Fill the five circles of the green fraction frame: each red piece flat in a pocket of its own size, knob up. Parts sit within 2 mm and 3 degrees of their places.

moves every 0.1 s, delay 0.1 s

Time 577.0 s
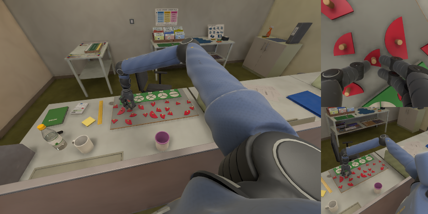C542 R434666442493600504416492553012t500482677i515517678m485516678e537542406 E466542

Rt500505500i500495500m500495500
Rt500505500i500495500
Rt500500499i500500499m500495500
Rt500499499i500500499m500495500
R500494499t500504499i500496499m500499500
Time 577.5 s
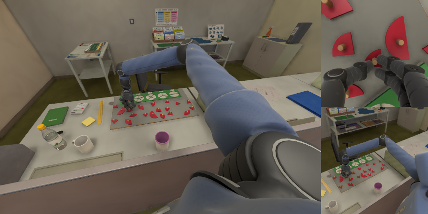C542 R434666442493600504416492553003t500486677i515514679m485510678e537542406 E466542

R500487499t500507499i500494499m500499499
R503478503499501500500e500488499
R507473510t500505498i500494498e501486499
R512479521498502500500
R517491530497502500500
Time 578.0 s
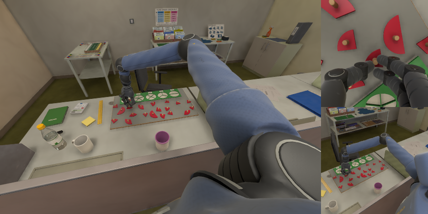C542 R436657446493600503416492554000t500489677i515514679m485508677e539536405 E466542

R521498536497502500500
R521499537497502500500
R521498536498503500500e494505500
R520498534498503500500e492505500
R516501527498502501500e490508500
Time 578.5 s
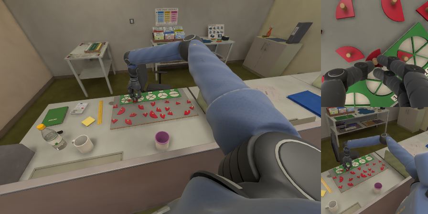C542 R448656466492600497419495559000t500489677i515514679m485508677e538538405 E466542

R511506518499502500500
R505509508500501500500
R501509501
R500506499
hold
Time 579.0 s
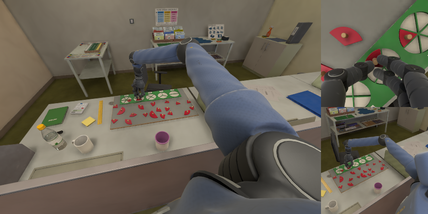C542 R452661473492600495420496560000t500489677i515514679m485508677e536541405 E466542

hold
hold
R500501498500502501500
R501503498500504502500
R501503498
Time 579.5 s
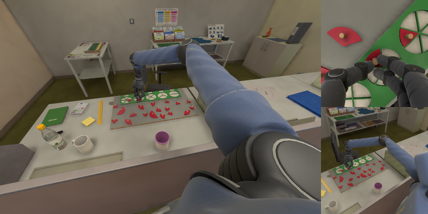C542 R452662473490599495422495563000t500489677i515514679m485508677e538543406 E466542

R501502499
R499500501
R499499503
R500500501
Rt500502499i500495498
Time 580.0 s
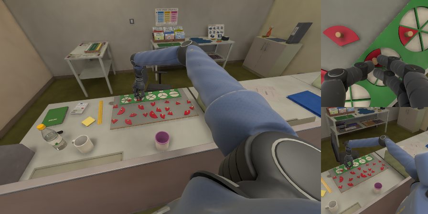C542 R452664474490599495423495563000t500489676i515514679m485508677e537544406 E466542

R500500497t500501500i500498499
R500500497t500499500i500501500m500501500
Rt500498500i500503500m500503500
R500498498t500496500i500504500m500504500
R500493498t500495500i500505500m500505500
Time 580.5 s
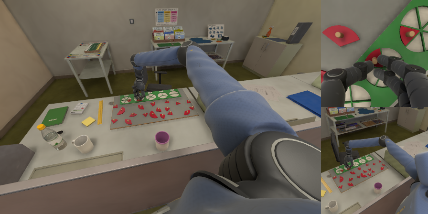C542 R452664474490599495423495563004t500486677i515516679m485510677e538544406 E466542

R500487497t500494500m500507501
R502481493502498500500i500501499m500506501
R504479486503496499500
R507486473503495499500e520489500
R509494463503495498500m500501500e524493500
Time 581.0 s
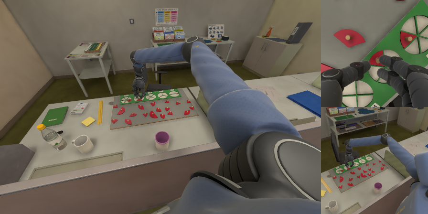C542 R454657468491600499420493559015t500480677i515519678m485517678e546538406 E466542

R510498460503495498500m500501500e525495499
R509501463503494499500e521499499
R507504475502495499500e514501499
R503506487501497499500
R501506494
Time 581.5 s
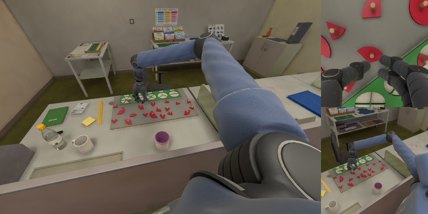C542 R458658452493600504415492551015t500480677i515518678m485518678e556535405 E466542

R499501498500500500500
R500498499
hold
hold
hold
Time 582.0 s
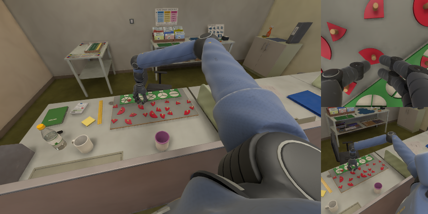C542 R458659452493600504415492551015t500480677i515518678m485518678e557536405 E466542

R499506499
R499512499
R500513499
R500510499t500505500i500496500m500496500
R500507498i500495500m500495500
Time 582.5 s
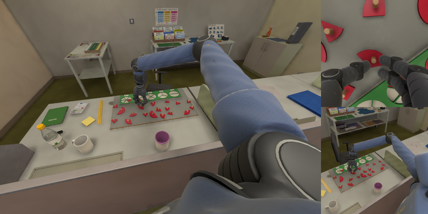C542 R458665452493600503415492551014t500481677i515518678m485517678e556539405 E466542

R500503498t500505500i500495500
Rt500505500i500495500m500495500
Rt500505500i500495500m500495500
Rt500501500i500499500m500495500
R500498499t500502499i500498499m500498500
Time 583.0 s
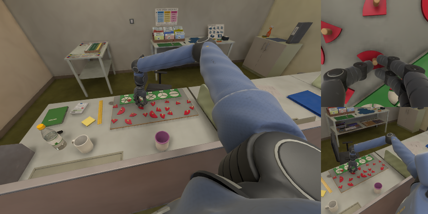C542 R458666452493600504415492551002t500487677i515513679m485510678e556540406 E466542

R500493499t500504498i500496498m500499499
R501487499500499500500t500506498i500495498m500499499
R505478502500494501500i500495498
R512474507499489501500e510485498
R522480515498485501500
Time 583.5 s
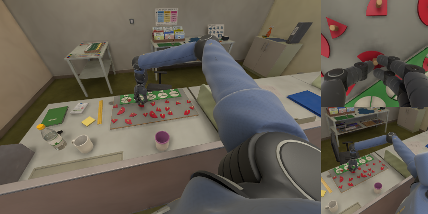C542 R461658454492600502410491544000t500488677i515514679m485508677e559535405 E466542

R531490522498483502500
R538497526498482502500
R539498527497482502500e509500499
R539498528497482501500e504497499
R539498527498482501500e499499500
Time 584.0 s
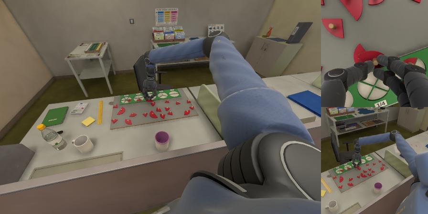C542 R481656468489599494401489511000t500488677i515514679m485508677e567533404 E466542

R539498527498482501500e494501501
R539497528497482501500
R538497527497482500500e481512504
R535499525498482500500e476513504
R528504519498483500500
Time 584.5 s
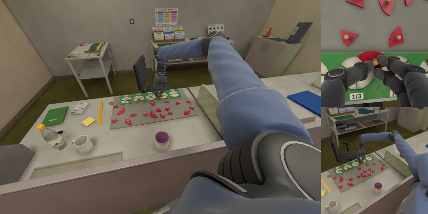C542 R504656485490598484404486474000t500488677i515514679m485508677e563534404 E466542

R519506513498485499500
R509508505499491499500
R502509500
R501506499
R500501498
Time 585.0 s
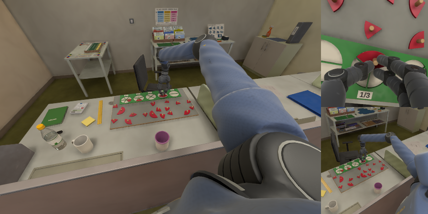C542 R508660488493598481408486464000t500488677i515514679m485508677e555537405 E466542

hold
hold
R500501498501497500500
R501504498502496501500
R501504498
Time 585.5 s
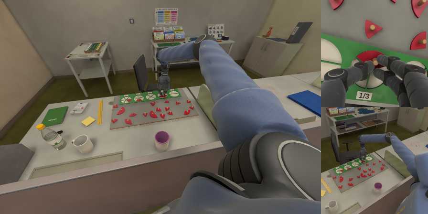C542 R508662488493598482409486461000t500488677i515514679m485508677e556537405 E466542

R500502499501499500500
R499500500
R499499501500500500500
R500499500
R500500499t500502499i500496499
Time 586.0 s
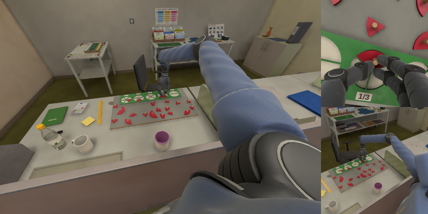C542 R508663488493598483409486460000t500489677i515514679m485508677e555538405 E466542

R500500498t500501500i500498500
R500500497t500499500i500501500m500501500
Rt500497500i500502500m500503500
R500499497t500496500i500503499m500504500
R500494498t500494500i500504499m500505500
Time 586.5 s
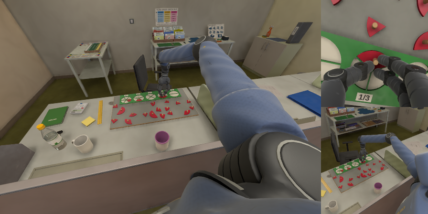C542 R508663488493598483409486460003t500488676i515516679m485510677e556539405 E466542

R501488497t500491501i500505500m500507501
R502481493502502500500t500494501i500501500
R505479487504504500500t500497500
R511485478505505500500
R514494470505506500500t500501500m500501500
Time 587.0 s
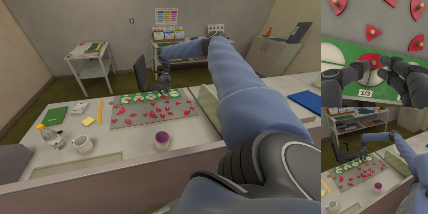C542 R511656481492599490407489465015t500480677i515519678m485517678e571532403 E466542

R514498468505506500500m500501500e549497489
R513500470505505499500e543503489
R507503480504504499500e528512493
R505508489502504500500e514514497
R501505495501502500500e506510499
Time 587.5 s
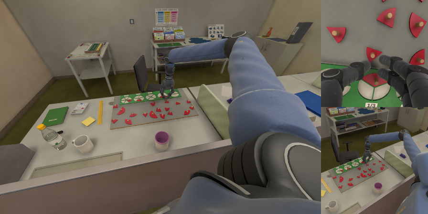C542 R515659471493600498404493472015t500481677i515518678m485518678e592534398 E466542

hold
R500498498
hold
hold
hold
R500505498
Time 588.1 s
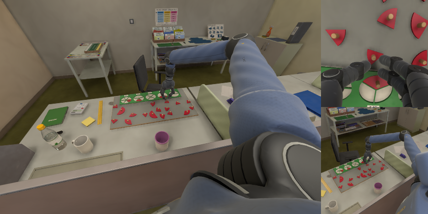C542 R516659471493600498404493472015t500481677i515518678m485518678e593535398 E466542

R500512498
R499513499
R499510500t500505500i500495500m500496500
R500506499t500506500i500494500m500495500
R500502498t500506500i500494500m500495500
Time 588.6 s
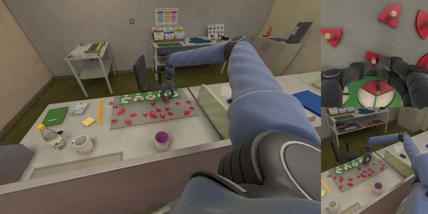C542 R516666471493600498404493472011t500483677i515516679m485516678e591538398 E466542

Rt500506500i500494500m500495500
R500498499t500501500i500499500m500495500
Ri500499499m500495500
R500498499t500503499i500496499m500499500
R500493499t500507498i500493498m500499499
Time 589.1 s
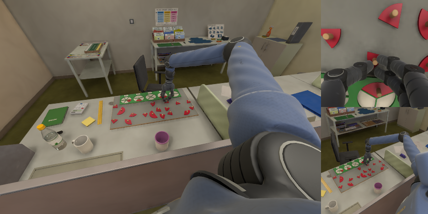C542 R516666471493600498404493472003t500486677i515514679m485509678e592538398 E466542

R499486499
R493478499m500499499
R484474500500499500500e485489504
R469480502500498499500
R457490504500498499500
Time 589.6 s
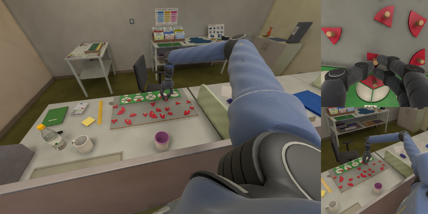C542 R510657472493600498404493471000t500489677i515514679m485508677e586534399 E466542

R450497504500498499500
R447498505501498499500
R446498505e448502509
R447498504501498500500
R447497504
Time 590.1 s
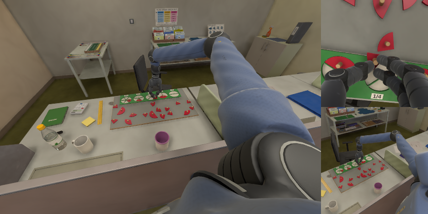C542 R482656475494600498405494468000t500489677i515514679m485508677e560534405 E466542

R447498504501498499500
R446498505501498499500
R445498505501498500500
R447498505501498500500e435509494
R448498504
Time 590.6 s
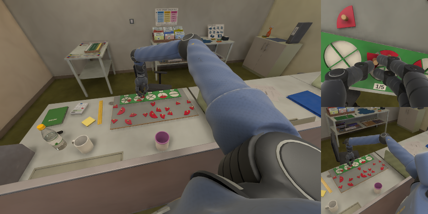C542 R453656478495600498407495464000t500489677i515514679m485508677e528537404 E466542

R447497504502498499500
R451498504
R461502503501499500500
R474506502501499500500
R487509500
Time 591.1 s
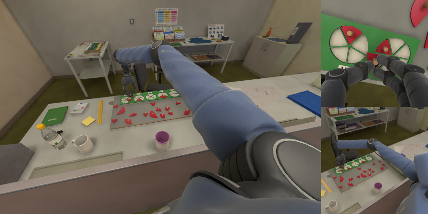C542 R428656481497600499408496462000t500489677i515514679m485508677e497544397 E466542

R496509498501499500500
R501506498
hold
hold
hold
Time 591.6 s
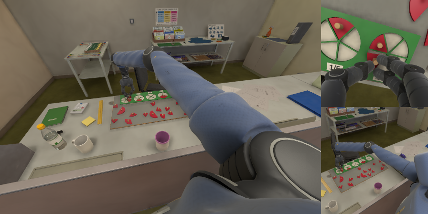C542 R426660482497600499408497461000t500489677i515514679m485508677e495547396 E466542

R502501498498502501500
R503504498497504503500
R502504498498503502500
R502502497
R499501495
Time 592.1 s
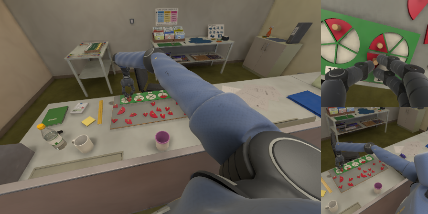C542 R426662482494600496407493464000t500489677i515514679m485508677e494550396 E466542

R498500494
R499500495
R501501497t500503499i500494498
Rt500501499i500498499
R501500498t500499500i500501500m500501500
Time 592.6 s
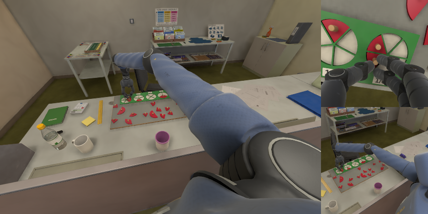C542 R426663481494600496407493464000t500488677i515514679m485508677e494550396 E466542

Rt500498500i500502500m500503500
R501498497t500497500i500503500m500504500
R501493497t500496500i500504500m500505500
R501487496t500493499i500505499m500507500
R500482491500497500500t500495500i500502499m500506501
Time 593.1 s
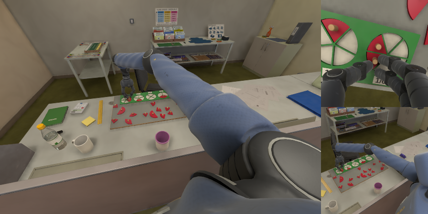C542 R426662481494600497407493464008t500484677i515518680m485512677e495548396 E466542

R499481485500493500500t500497500
R496486474500491500500
R493494461500490500500
R491498456500489501500m500501500e521488506
R490499454500488501500
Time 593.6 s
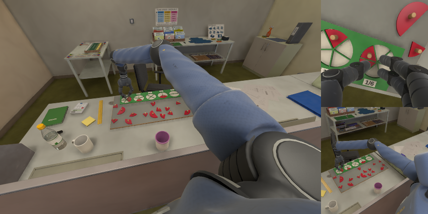C542 R423656468495600497413494451015t500480677i515519679m485517678e508538400 E466542

R489498453500488501500i500499499
R489499454499489500500
R490499459499489500500
R491500463499489501500
R495503474500491501500
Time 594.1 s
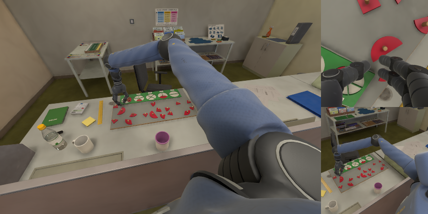C542 R417657444495600496426493433015t500480677i515518678m485518678e515535402 E466542

R497506486500494500500
R498505494499497500500
R499501498
hold
hold
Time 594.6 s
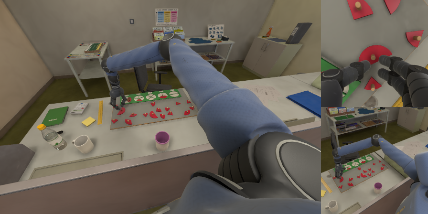C542 R416659439495600495432493427015t500480677i515518678m485518678e515535402 E466542

R501505499
R501512499500501500500e493509499
R500514499
R499511498t500505499i500497500m500496500
R500507498t500506499i500496500
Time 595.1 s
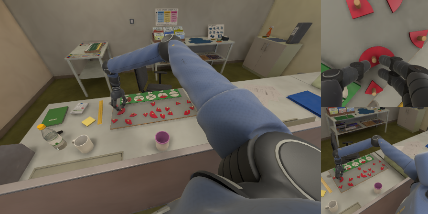C542 R416664439495600495431492428015t500480677i515518678m485518678e514538402 E466542

R500503499m500496500
Rt500505500i500496500m500495500
Rt500504500i500496500
Rt500499500i500501500m500495500
Ri500501500m500495500
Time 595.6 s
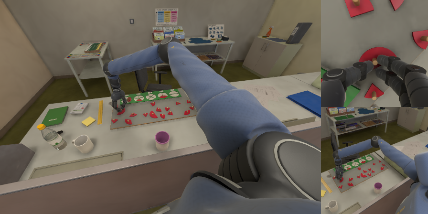C542 R416666439494600495431492428003t500487677i515514678m485511678e514539402 E466542

R500493499t500502500i500498500m500500499
R501486499500499500500t500506499i500495499m500499499
R505478501500494500500
R512474505500489500500
R524480511500485501500t500502499i500498499m500499500
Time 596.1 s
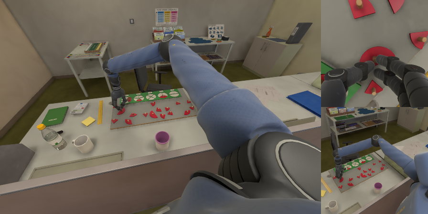C542 R418658441495600495438492422000t500491676i515511677m485509677e517533402 E466542

R534490517500483501500t500502499m500498500e520490503
R540497520499482500500e518491502
R529498515499487500500i500499500m500499500
R512499505500494500500
R501498499
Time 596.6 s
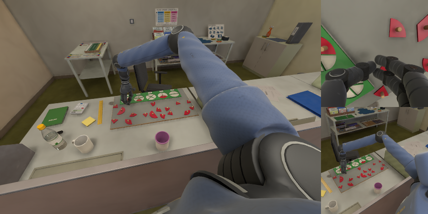C542 R433656449495600492459491409000t500492675i515509677m485507677e526528403 E466542

hold
R500498499500500500500
R500494499t500498500i500502500m500502500
R500488499t500493501i500506501m500507501
R500476498t500489502i500509501m500510501
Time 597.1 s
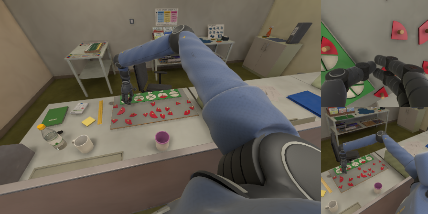C542 R433654449495600493460491409000t500490675i515511677m485509677e527527403 E466542

R500466498t500490501
R500468498m500505500
R500478498
R499490499
hold
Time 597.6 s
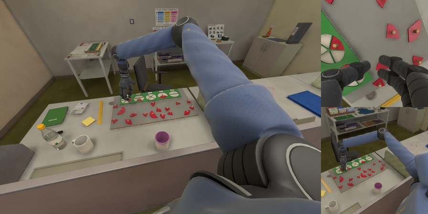C542 R433641449495600493460491409015t500480676i515518678m485518678e529520402 E466542

hold
hold
hold
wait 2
R499498498
hold
